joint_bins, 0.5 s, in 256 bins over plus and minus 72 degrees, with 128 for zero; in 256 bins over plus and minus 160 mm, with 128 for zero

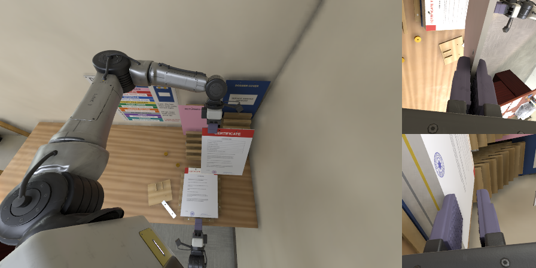R joints -35 -1 -21 73 -30 44 -83, 142 1 80, 77 63 -9, 7 6 100, 20. L joints 87 49 -97 105 115 -80 1, 448 194 466, -38 -31 -87, -68 -55 49, 4. Torso joints 603. Base. Head 42 62. Camera 208 43 954, 35 31 -88, 67 -74 0

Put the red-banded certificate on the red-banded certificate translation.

131 128 125 139 131 143 131 53 127 143 134 135 152 118 123 0 129 128 128 128 128 128
